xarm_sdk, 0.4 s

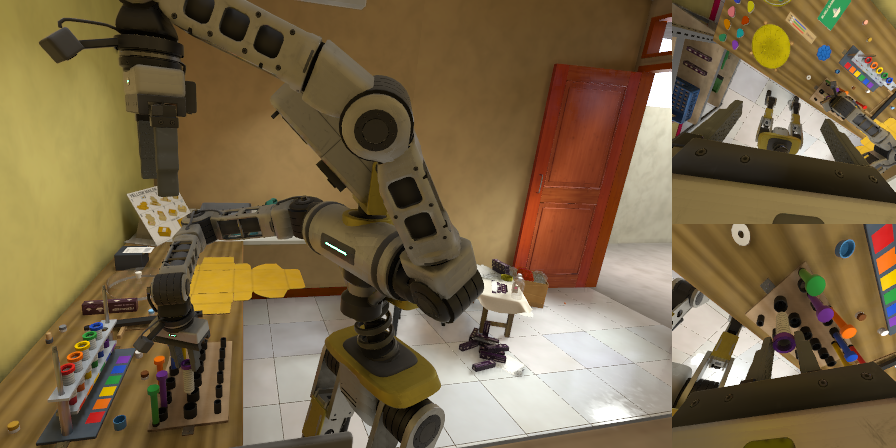R 360 -197 144, -15 -15 -98, 69 -72 1, 29. L 440 78 611, 0 0 -100, 0 -100 0, 110. Base. Camera 517 573 693, -55 -79 -27, -83 56 7
right.set_servo_cartesian([360.3, -196.7, 143.7, 179.6, 12.4, 43.8])
right.set_gripper_position(227)
left.set_servo_cartesian([439.7, 77.5, 611.2, 180.0, -0.1, 0.1])
left.set_gripper_position(850)
base.move(0.0, 0.0, 0.0)

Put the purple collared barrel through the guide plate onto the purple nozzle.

right.set_servo_cartesian([369.8, -216.8, 238.3, 178.7, 12.5, 43.6])
right.set_gripper_position(150)
left.set_servo_cartesian([439.7, 77.6, 611.3, 180.0, -0.1, 0.1])
base.move(-0.1, 0.0, 0.0)
